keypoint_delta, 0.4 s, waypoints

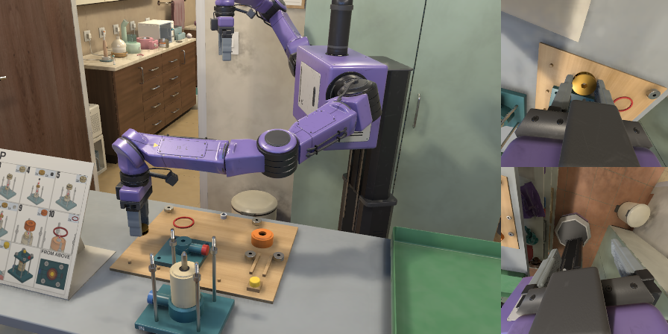R -79 277 1538, 0 100 0, -17 0 98, 94. L -264 607 975, 0 100 0, 11 0 99, 42. Base. Camera 676, 1 41 91, 100 -3 0

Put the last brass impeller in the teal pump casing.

R501500500499500500499500500 L561384398497500496501501508 B500500500
